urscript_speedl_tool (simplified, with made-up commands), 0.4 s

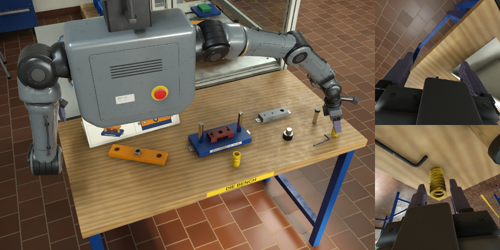R 655 1092 1294, 34 94 -5, 14 0 99, 48. L -553 1012 1210, 0 100 0, 56 0 83, 94. Base. Camera 1144, 0 64 77, 100 0 0

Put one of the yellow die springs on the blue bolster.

right: speedl(in_tool([0.004, 0.000, 0.009, -0.01, 0.01, 0.00]), a=5)
right: rq_move(125)
left: speedl(in_tool([0.000, 0.000, 0.000, 0.00, 0.00, 0.00]), a=5)
left: rq_move(0)
set_base([0.000, 0.000, 0.000])
